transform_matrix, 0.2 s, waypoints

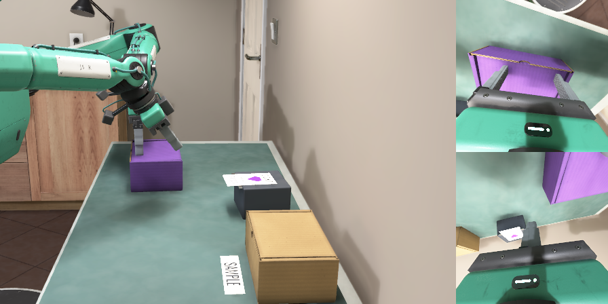R 640 -162 156, 49 30 -82, -33 93 15, 0. L 510 5 101, 1 0 -100, -23 97 0, 100. Base. Camera 860 -1405 518, -7 95 -29, 100 8 2
right matrix: -0.807 -0.330 0.490 0.640 -0.199 0.932 0.302 -0.162 -0.556 0.146 -0.818 0.156; gripper: 0.000
left matrix: -0.973 -0.229 0.008 0.510 -0.229 0.973 0.001 0.005 -0.008 -0.001 -1.000 0.101; gripper: 0.100
base: 0.000 0.000 0.000

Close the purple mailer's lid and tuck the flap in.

right matrix: -0.807 -0.330 0.490 0.640 -0.199 0.933 0.300 -0.162 -0.556 0.144 -0.818 0.155
left matrix: -0.973 -0.230 0.004 0.510 -0.230 0.973 -0.003 0.005 -0.003 -0.004 -1.000 0.097
base: 0.000 0.000 -0.001
